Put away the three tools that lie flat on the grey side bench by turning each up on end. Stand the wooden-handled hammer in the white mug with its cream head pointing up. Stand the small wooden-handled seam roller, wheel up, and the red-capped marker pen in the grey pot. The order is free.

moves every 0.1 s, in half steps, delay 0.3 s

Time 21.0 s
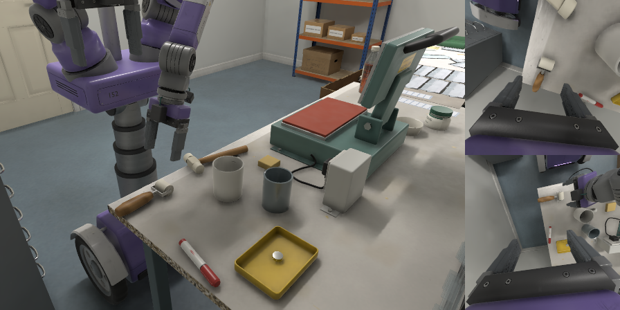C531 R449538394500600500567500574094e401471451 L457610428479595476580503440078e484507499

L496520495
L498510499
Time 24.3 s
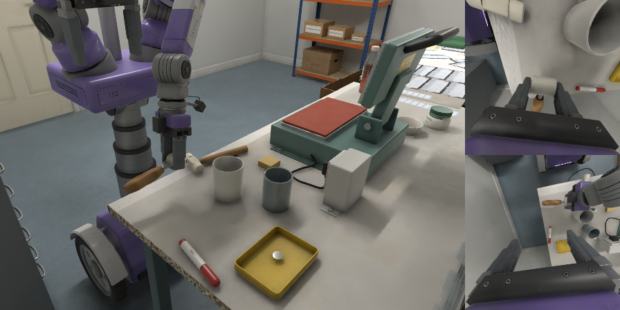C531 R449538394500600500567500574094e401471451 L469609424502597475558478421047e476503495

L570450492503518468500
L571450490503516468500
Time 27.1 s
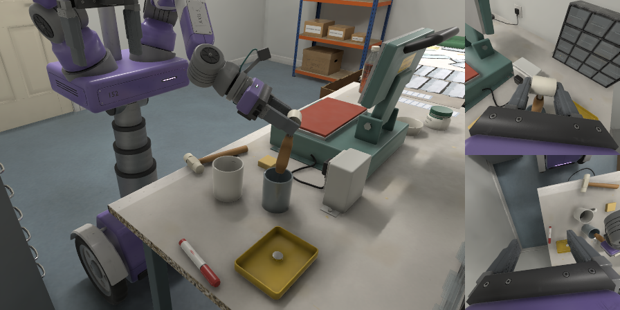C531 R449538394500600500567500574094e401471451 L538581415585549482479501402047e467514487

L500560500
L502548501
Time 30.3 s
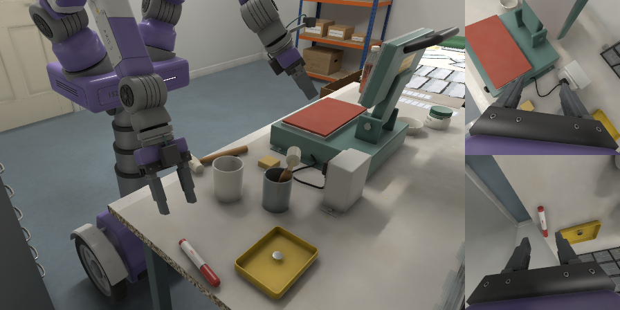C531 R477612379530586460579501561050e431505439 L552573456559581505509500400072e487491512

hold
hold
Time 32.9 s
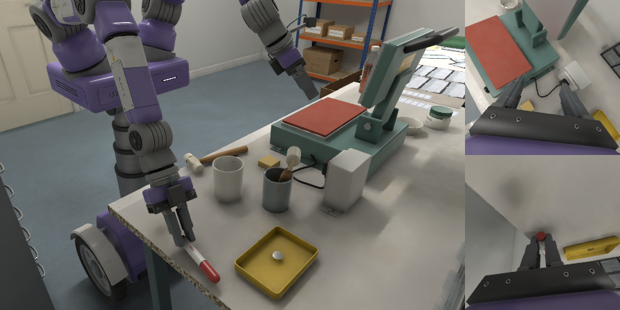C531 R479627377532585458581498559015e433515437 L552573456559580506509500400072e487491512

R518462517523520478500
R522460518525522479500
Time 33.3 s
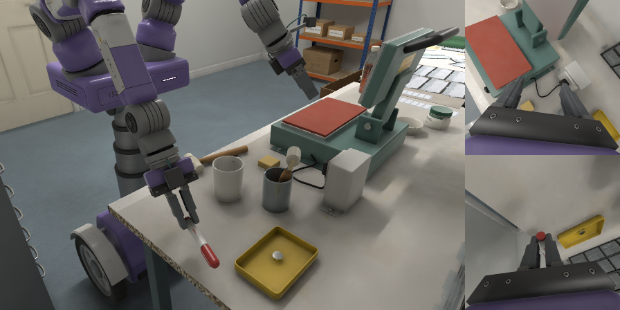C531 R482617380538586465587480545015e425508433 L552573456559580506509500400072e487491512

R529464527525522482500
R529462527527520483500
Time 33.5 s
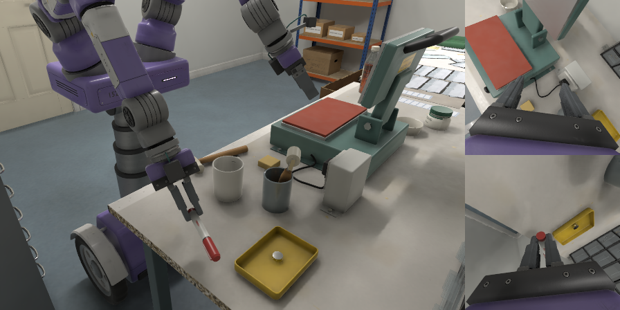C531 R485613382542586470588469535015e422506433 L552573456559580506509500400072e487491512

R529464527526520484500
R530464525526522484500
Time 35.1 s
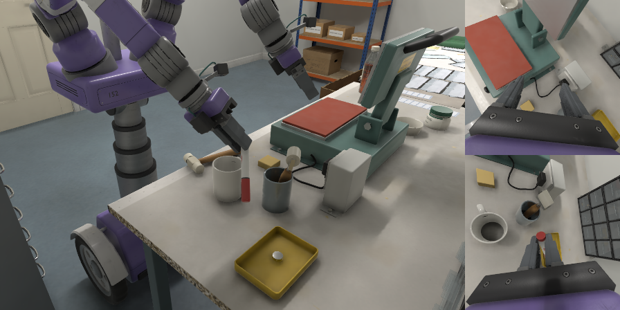C531 R510585405567574503562446443015e416499433 L552573457559580506509500400072e487491512

R529484527533516493500
R528486524533516493500
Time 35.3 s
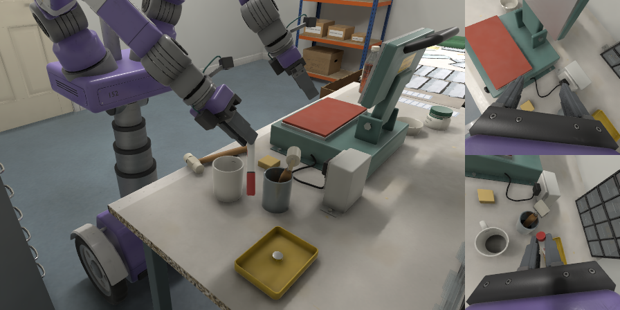C531 R513583407570571507556451433015e417500432 L552573456559580506509500400072e487491512

R528486524533516493500
R523490521534514495500
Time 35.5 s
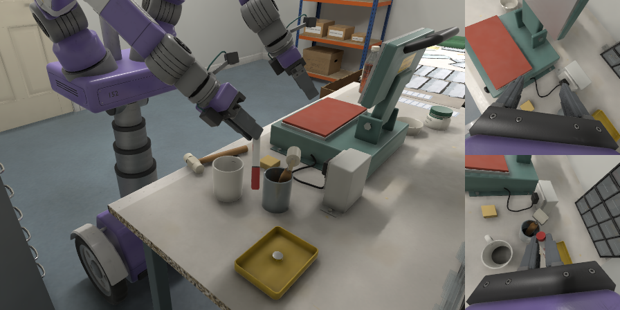C531 R517581410573568511550458424015e418501432 L552573457559580506509500400072e487491512

R519492519534514495500
R518492517532514494500
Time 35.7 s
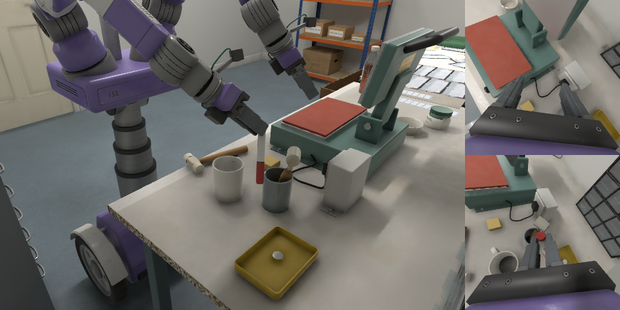C531 R520579413575564515544467417015e418502432 L552573456559580506509500400072e487491512

R516494513530512495500
R511498510526510498500
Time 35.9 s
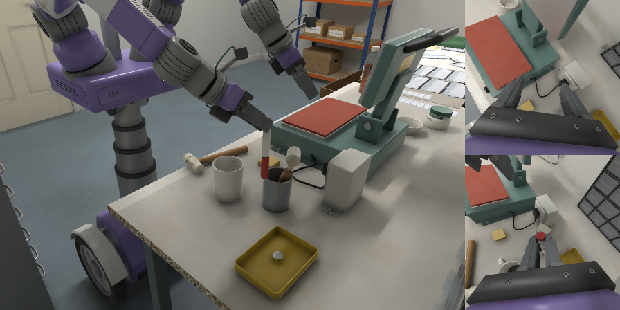C531 R522578415577561519539477411015e419504431 L552573456559580506509500400072e487491512

R508500506519508499500
R505500503513504498500
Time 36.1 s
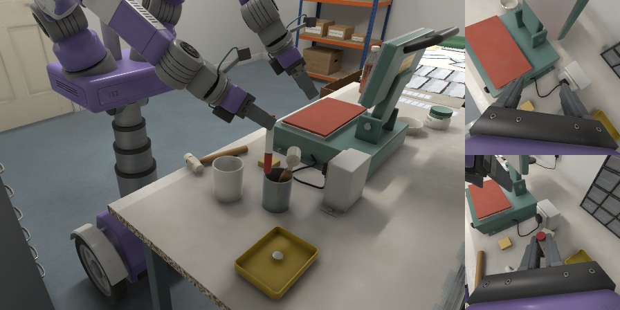C531 R524577417579557522534488407015e419506431 L552573456559580506509500400072e487491512

R503500504507502499500
hold
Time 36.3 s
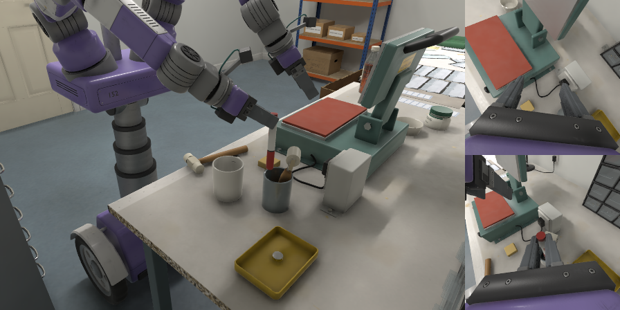C531 R525577418580555524531496405015e419507430 L552573456559580506509500400072e487491512

hold
hold
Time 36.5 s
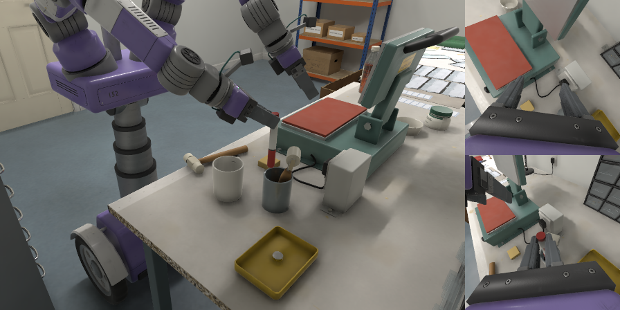C531 R525577418581553525530499405015e419508430 L552573456559580506509500400072e487491512

R506516497498500499500
R512536495
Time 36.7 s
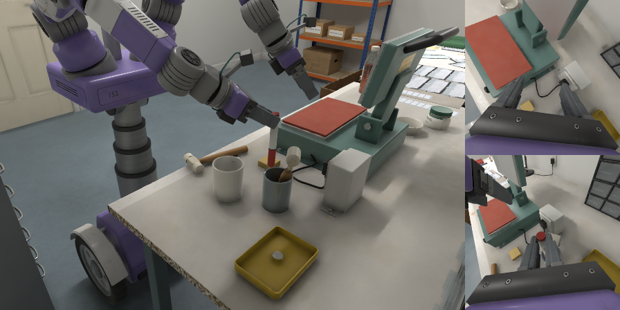C531 R526577418581553525529500404015e419507430 L552573456559580506509500400072e487491512

R505556498497500501500
R496568500
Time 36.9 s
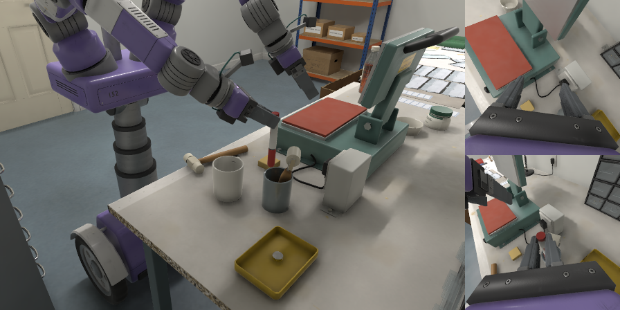C531 R526577418581553525529500404015e420508430 L552573457559580506509500400072e487491512

R492574503
R495572502
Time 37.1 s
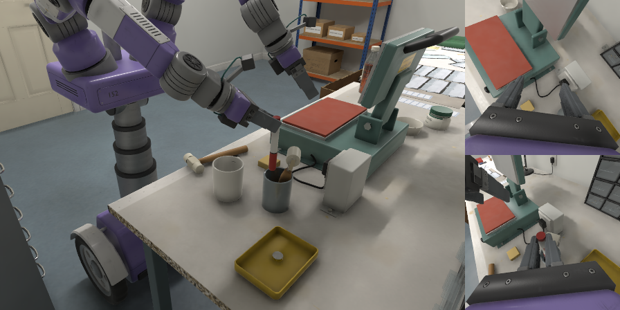C531 R527582418581553525530499404015e421513429 L552573456559580506509500400072e487491512

R498562499
R498550499
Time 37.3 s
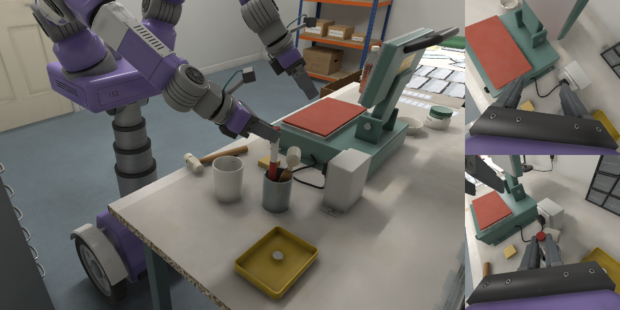C531 R526590418581554524529499404015e422518428 L552573457559580506509500400072e487491512

R500534500
R500522500
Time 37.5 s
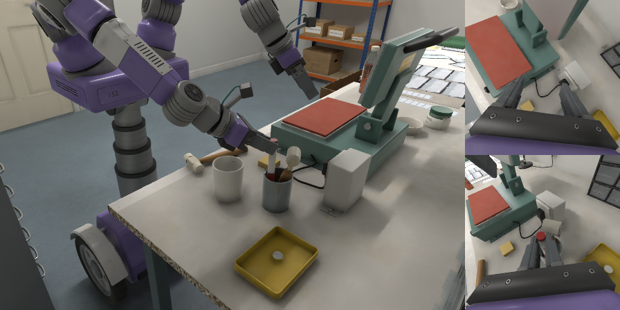C531 R526598418581554524529499404015e422524427 L552573456559580506509500400072e487491512

R500512500
R500508500500500500526
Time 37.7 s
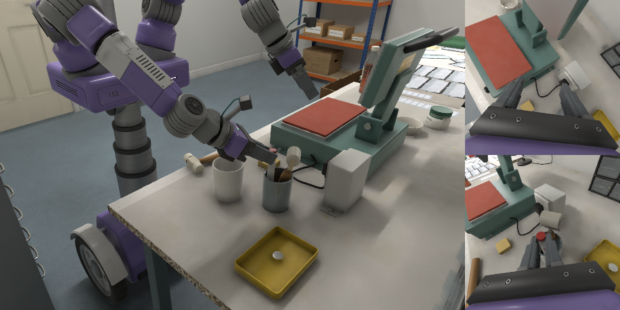C531 R526602418581554524529499404015e422527427 L552573456559580506509500400072e487491512

hold
hold
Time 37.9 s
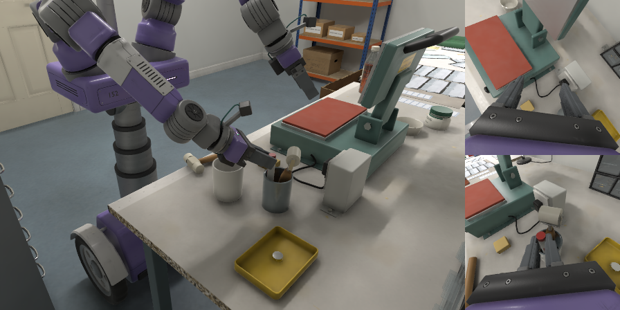C531 R526604418581553524529498404015e422528426 L552573456559580506509500400072e487491512

R499508502
R500500500
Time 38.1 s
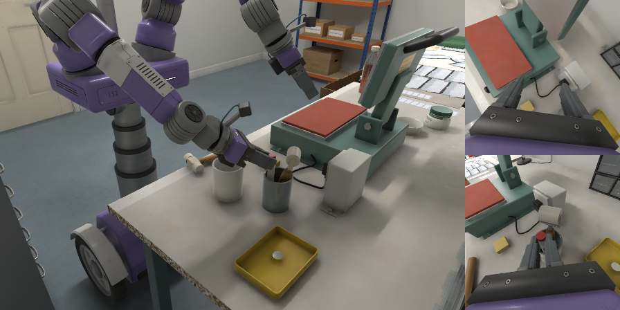C531 R526604418581553524529498404015e422528426 L552573457559580505509500400072e487491512

hold
hold
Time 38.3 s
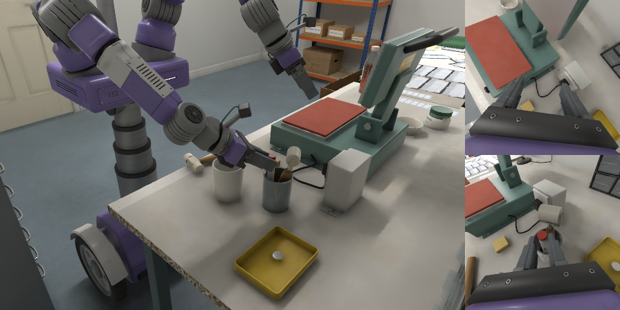C531 R526605418581553524529499404038e423529426 L552573456559580506509500400072e487491512

hold
R486490497 L477506501499498502480
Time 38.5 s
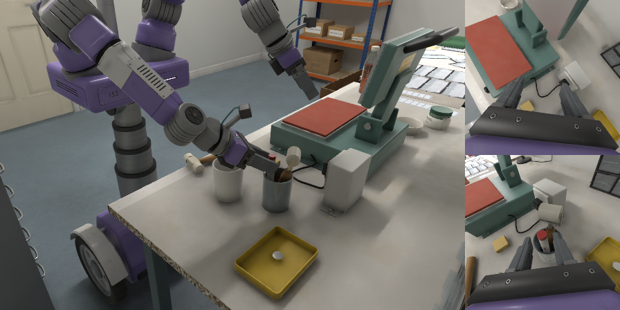C531 R526605418581553524529498404041e423529426 L552573457559580506509500400072e487491512

R469480490 L450514505499496502500
R445464480501502503500 L422522511501490503500
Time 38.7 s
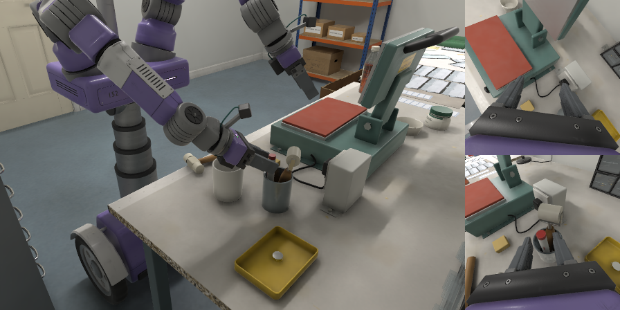C531 R526605418581553524529498404041e423528426 L552573456559580506509500400072e487491512

R426454472501504507500 L405530513500484504500
R416452462499510515500 L398534514498482504500
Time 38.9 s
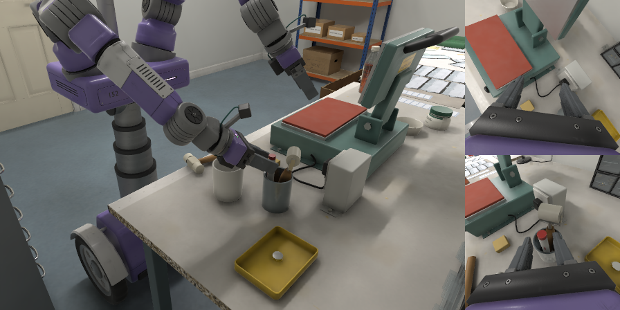C531 R524603417581553524529498404041e420526425 L549574457558581506510500401072e485489512

R415456455498512521500 L398534514498482504500
R418458450497514523500 L399536515500480504500
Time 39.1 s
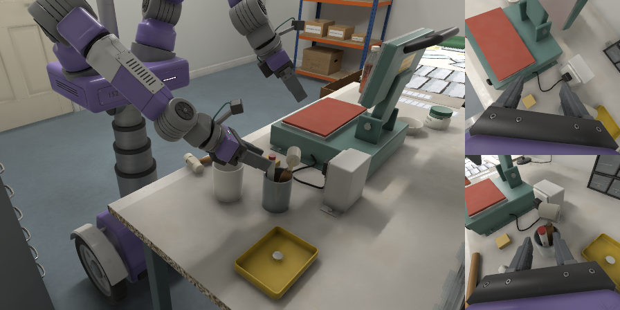C531 R517599415581554523528499404041e414519424 L540576458557581508514500401067e482487511

R418460445499516524500 L399540515500480504500
R417460443499518524500 L400544513500482504500
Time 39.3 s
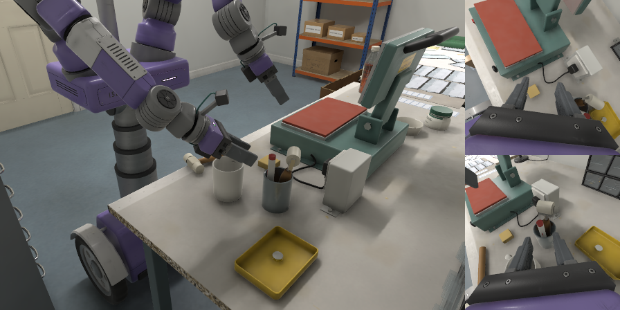C531 R508594411578559520524500403041e409509425 L529580459556582511521499402052e478486509

R420460442497518523500 L403548512500482504500
R421462440495518522500 L409556513500480504500
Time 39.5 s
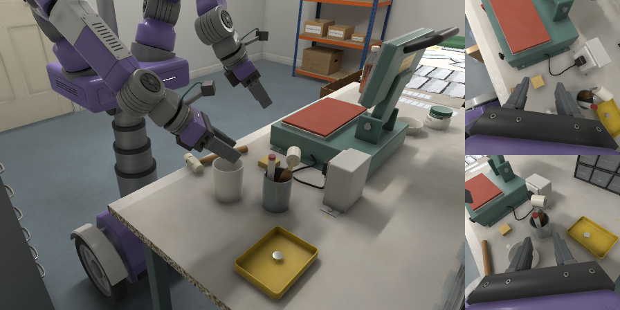C531 R500590405574566515519501402041e407501427 L518584461554583515528499404052e474486506

R421464440495518522500 L415566512499480502500
R428466444497514519500 L426576511499480502500
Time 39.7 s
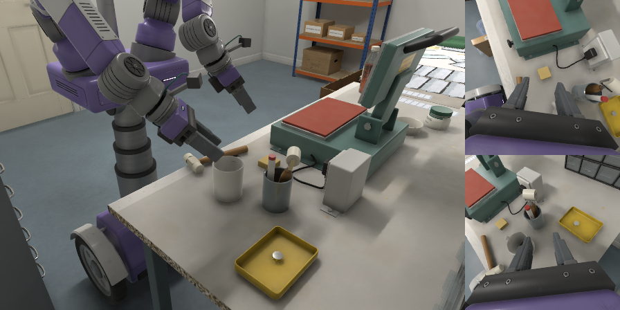C531 R491586399569572509512501401041e405494431 L507589462552584518534499406052e470487503

R439468452498510512500 L436584509501482503500
R459478467498506508500 L453584507501484503500
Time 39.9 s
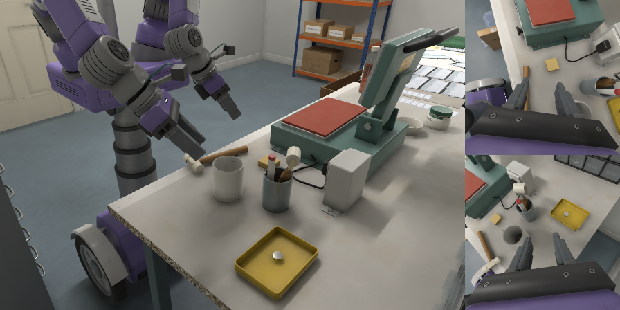C531 R482582393563577504506500400041e404489434 L498595464549584522541499409052e466490499

R476488481 L466576505499488502500
R490496493 L480552503
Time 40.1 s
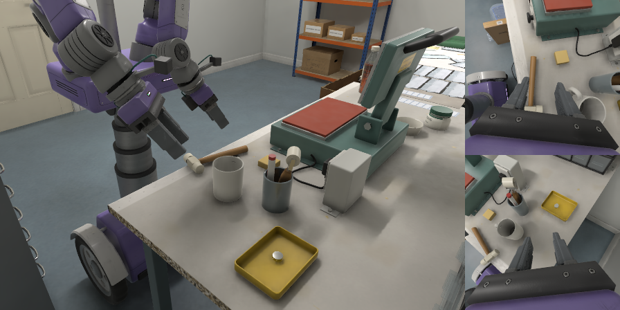C531 R475578387559581500501499400041e402486435 L490603465547584525548499412052e463496494

R496498495 L490530502500498500500
L496514500
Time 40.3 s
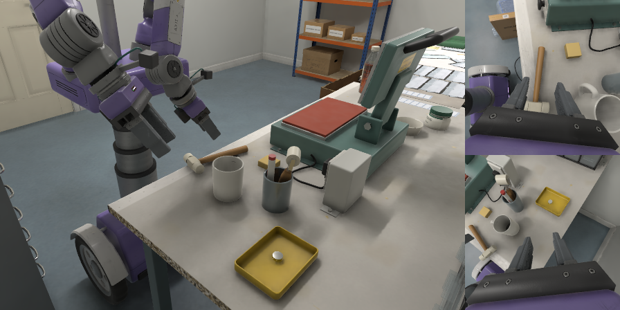C531 R471576384557582499499499400041e402485436 L486612466545585528553500415052e462502490

hold
hold
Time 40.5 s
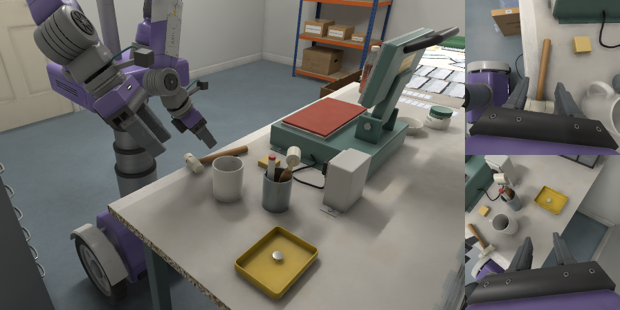C531 R470576384557582499499499400041e401485436 L484617466545585529554500416052e461504488

L500500500
hold
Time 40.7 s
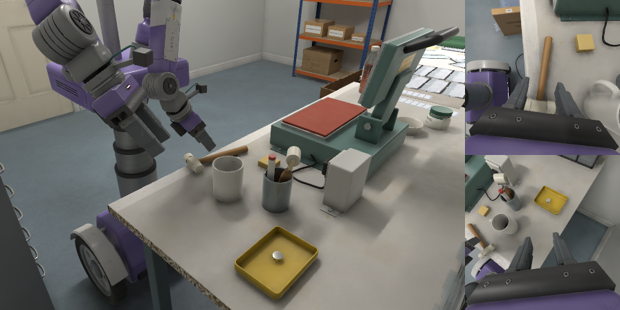C531 R470575383557582498499499400041e401485436 L483618466545585529554500416052e461505488

hold
L504518502
L507538504
L509552505
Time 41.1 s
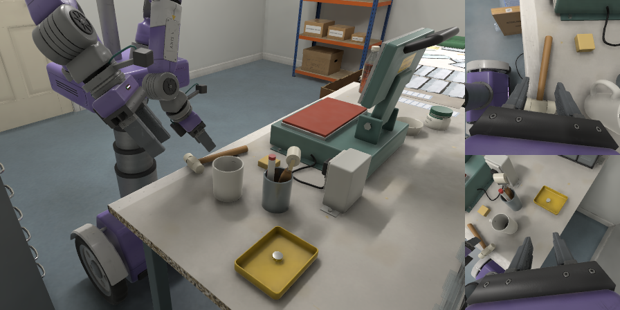C531 R470575384557582498499499400041e401485436 L483618466545585529554500416052e461505488

L507552504
L505542503
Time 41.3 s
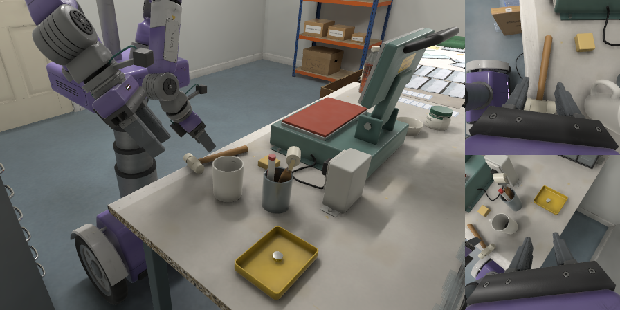C531 R470575384557582498499499400041e402485436 L484621466545585529554500416052e461508487

L504528502500500500460
L502514501500500500460
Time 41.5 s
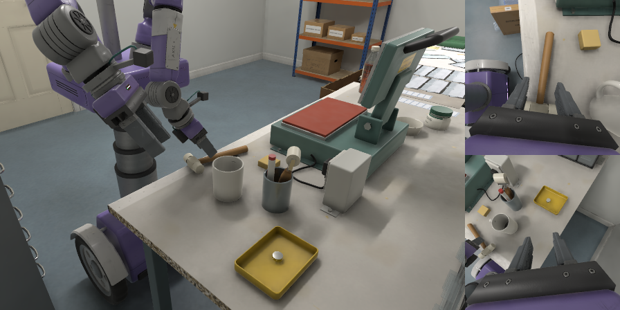C531 R470576384557582498499499400041e401485436 L485627467545585529554500416052e461513485

L500506500500500500460
hold
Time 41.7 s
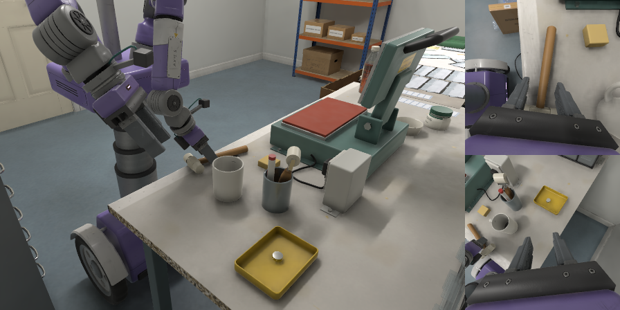C531 R470576384557582498499499400041e401485436 L485631467545585529554500416052e461515485

L500500500500500500460
L500500500500500500472
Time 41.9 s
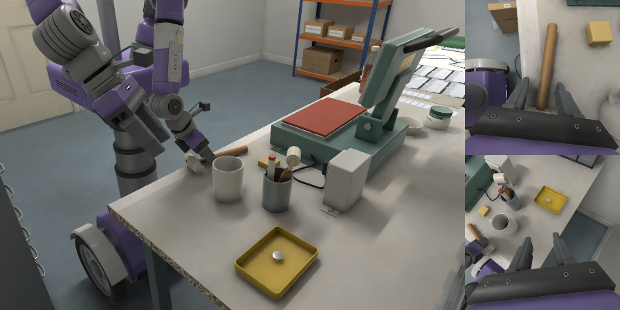C531 R470576384557582498499499400041e401485436 L485632467545585529554500416050e461516484

hold
hold
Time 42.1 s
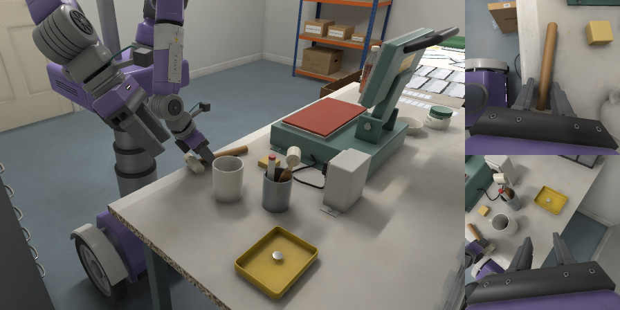C531 R470575384557582498499499400041e401485436 L485632467545585529554500416021e461516484

hold
hold
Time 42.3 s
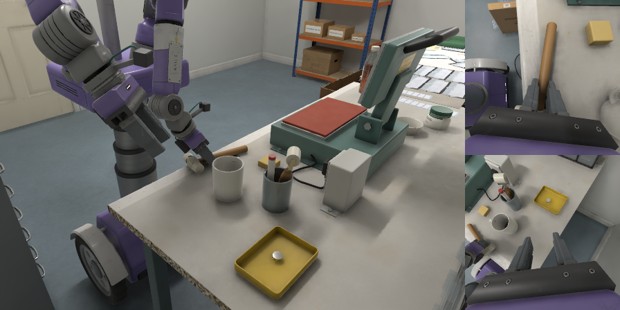C531 R470575384557582498499499400041e401485436 L485632467545585529554500416019e461516484

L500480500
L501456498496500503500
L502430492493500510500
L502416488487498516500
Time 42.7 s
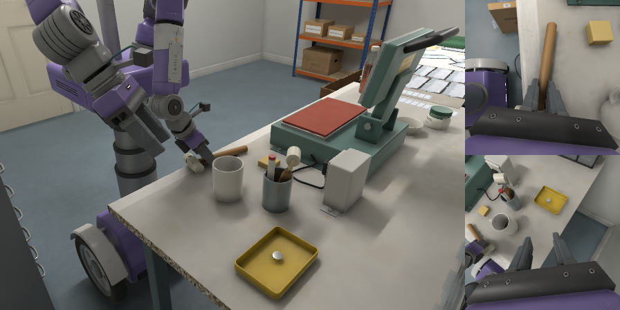C531 R470576384557582498499499400041e401485436 L485631467545585529554500416019e461515485

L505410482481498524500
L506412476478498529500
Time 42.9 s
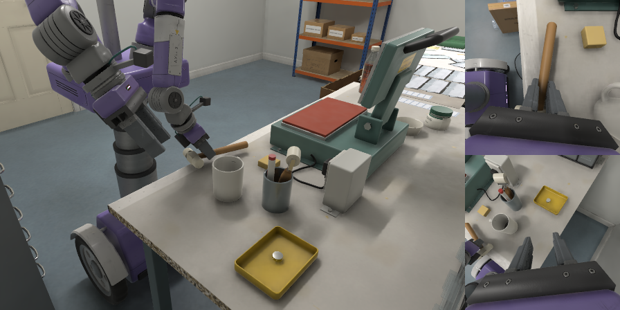C531 R470576384557582499499499400041e402485436 L485624466542587527554500416020e463508488

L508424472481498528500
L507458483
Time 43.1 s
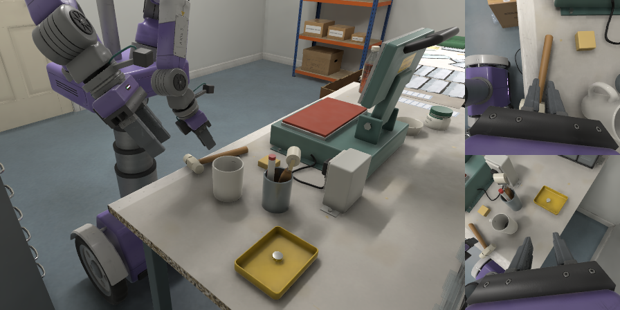C531 R470575384557582499499499400041e401485436 L486614464535591521555498416002e468498494

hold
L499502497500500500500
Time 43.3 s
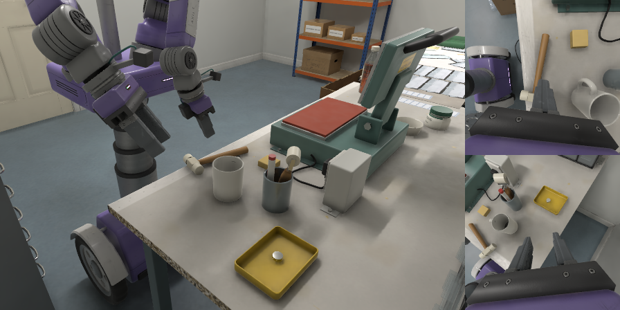C531 R470575384557582498499499400041e401485436 L487605462525596514556498417000e474492501

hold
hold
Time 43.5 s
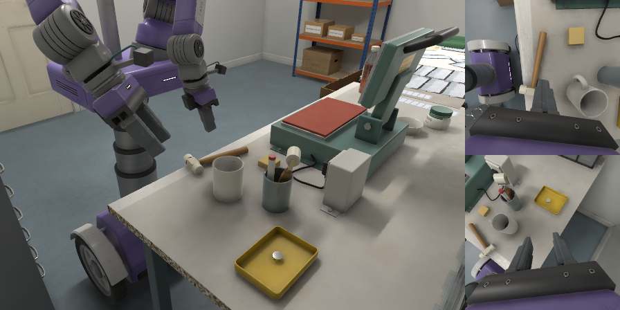C531 R470576384557582498499499400041e401485436 L487604461523597513556498417000e476491503

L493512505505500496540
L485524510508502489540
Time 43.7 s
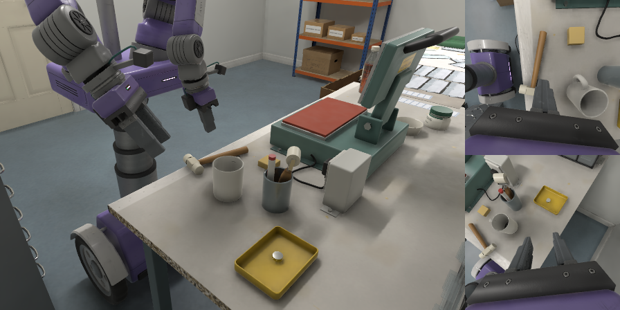C531 R470576384557582498499499400041e402485436 L487604461523597513556498417000e476491503

L482538513515502481540
L486544513518502475540
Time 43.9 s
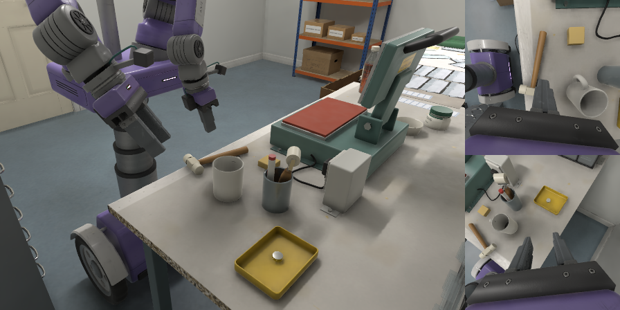C531 R470575384557582498499499400041e401485436 L487605461524596514556498417000e475492502

L492544511517502477539
L496540507515502481500
